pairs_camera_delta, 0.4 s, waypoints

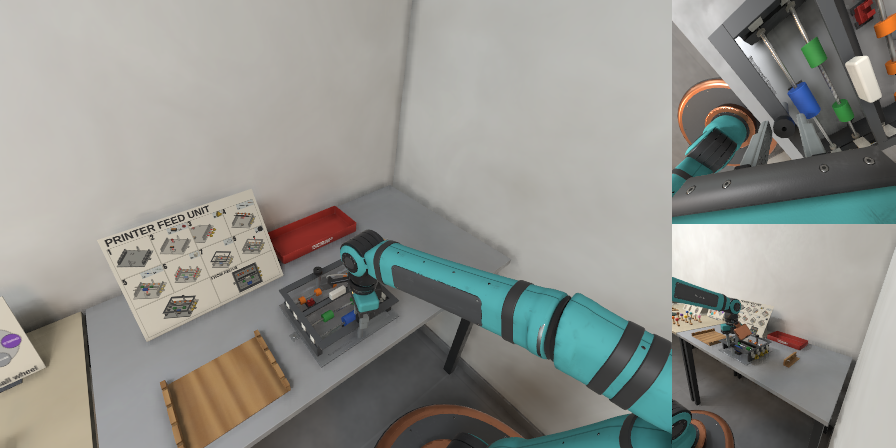R 64 240 839, 1 79 61, -24 -59 77, 36. Camera 793, -1 -79 -61

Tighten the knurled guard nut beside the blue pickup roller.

position x=+0 y=+0 z=+0 rotation rx=-0.5 ry=-43.9 rz=-34.0
